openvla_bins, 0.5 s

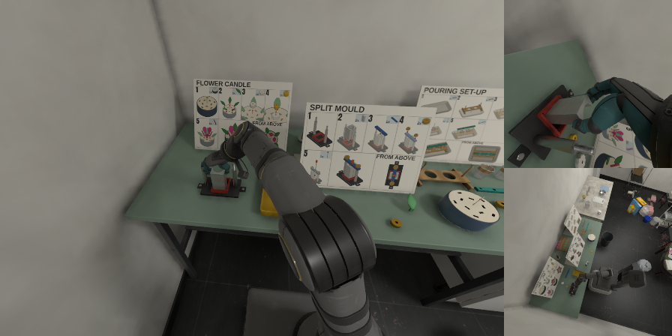R -114 13 642, 0 46 89, -100 -8 3, 42, tips 12 13 104, 20 68 105, 5 68 105. Base. Camera 553, 0 -72 -69

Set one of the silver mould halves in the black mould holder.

128 117 109 128 127 129 197 129 116 127 128 137 128 128 137 128 128 128 128
